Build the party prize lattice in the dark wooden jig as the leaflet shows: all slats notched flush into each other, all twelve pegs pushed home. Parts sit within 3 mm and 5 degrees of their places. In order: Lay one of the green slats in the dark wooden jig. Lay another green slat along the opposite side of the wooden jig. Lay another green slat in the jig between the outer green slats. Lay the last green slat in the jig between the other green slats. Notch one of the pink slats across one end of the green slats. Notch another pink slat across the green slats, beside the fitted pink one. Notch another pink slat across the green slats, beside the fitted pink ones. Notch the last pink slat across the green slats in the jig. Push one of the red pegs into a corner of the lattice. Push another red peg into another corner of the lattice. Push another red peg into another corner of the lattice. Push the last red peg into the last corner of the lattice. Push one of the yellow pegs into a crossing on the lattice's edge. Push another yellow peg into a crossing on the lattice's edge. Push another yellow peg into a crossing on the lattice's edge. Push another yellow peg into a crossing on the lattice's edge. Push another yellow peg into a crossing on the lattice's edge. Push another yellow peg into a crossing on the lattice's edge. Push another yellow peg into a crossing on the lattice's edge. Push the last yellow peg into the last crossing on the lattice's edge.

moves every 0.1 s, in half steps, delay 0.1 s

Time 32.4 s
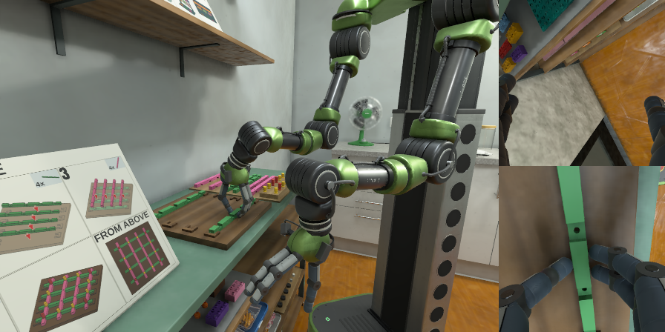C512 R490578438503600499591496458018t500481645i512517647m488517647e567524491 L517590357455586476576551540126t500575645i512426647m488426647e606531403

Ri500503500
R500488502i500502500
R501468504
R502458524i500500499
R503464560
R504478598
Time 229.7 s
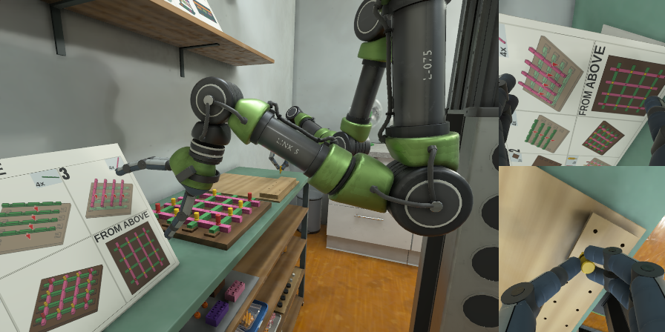C512 R534565541501600501599499516002t500492645i512511646m488511646e585532469 L452545368419556517555583488126t500575645i512426647m488426647e565533344

R420496382500500497500
R421498381500500497500
R421498381500500497500
R421498381500500497500
R420498380500500497500
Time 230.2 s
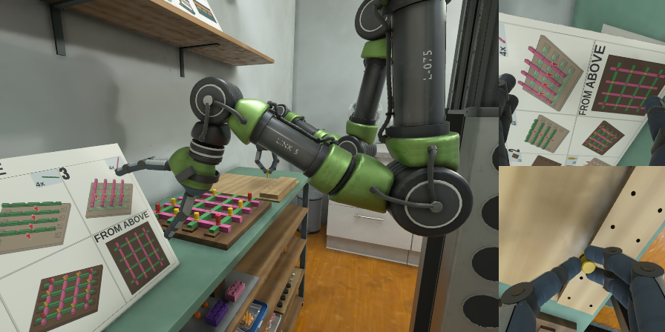C512 R517564517504600501599496516002t500492645i512511646m488511646e586533458 L452545368419556517555583488126t500575645i512426647m488426647e565533344

R420500380500500497500
R419500381500500497500
R420498382500500497500
R420498382
R422498384500500497500
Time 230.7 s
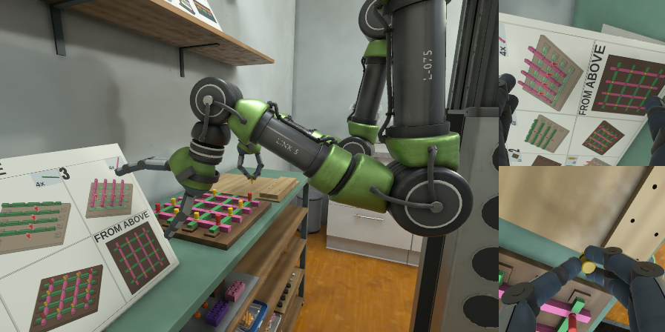C512 R500564493507600502598493516002t500492645i512511646m488511646e585534454 L452545368419556517555583488126t500575645i512426647m488426647e565533344

R425500386
R434502397
R443504414500500500500
R463512440
R478518464
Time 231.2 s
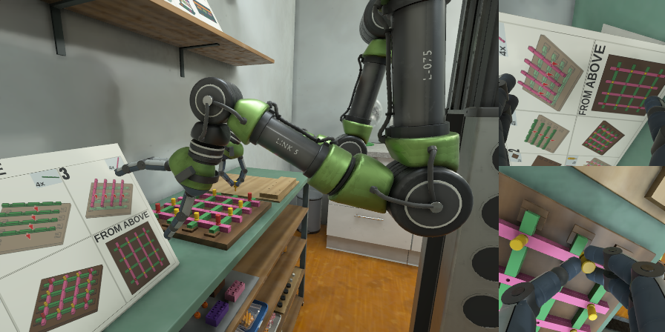C512 R486565472509600502598491516002t500492645i512511646m488511646e578533452 L452545367419557517555583489126t500575645i512426647m488426647e565533344

R491516484
R498510493
hold
hold
hold
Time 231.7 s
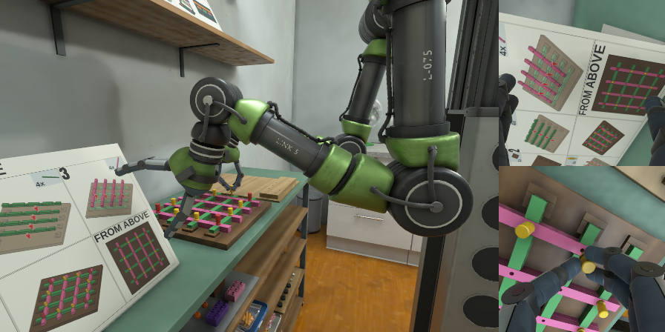C512 R483567469509600502598491516002t500492645i512511646m488511646e577533452 L452545367419556517555583489126t500575645i512426647m488426647e565533344

R501500499500500497500
R499504499503500494500
R497508497507500490500
R499508499507500490500
R499508499
R501506499
